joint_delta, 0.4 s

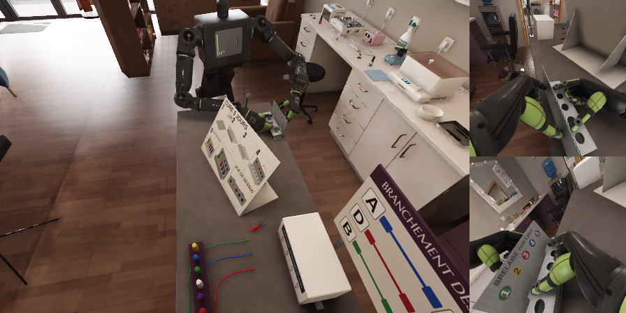R joints 38 25 -65 92 -5 -23 130, 544 68 45, 20 92 -33, 98 -21 0, 68, tips 16 -13 123, 17 97 126, 6 43 74, -10 40 66, -22 39 60. L joints 43 39 -43 94 67 -54 35, 548 103 68, -11 -58 -81, -98 19 -1, 69, tips 15 13 123, 14 -99 125, 6 -44 74, -10 -40 66, -21 -39 60. Torso joints 441. Base. Camera 1287 -509 842, -59 27 -76, 42 91 0

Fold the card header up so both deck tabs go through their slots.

R566508433512572422461498t498500500i497496501m500501500r500500500l500500500 L491497507491526511486498t500500500i502502501m500500500l500500500 B500500500
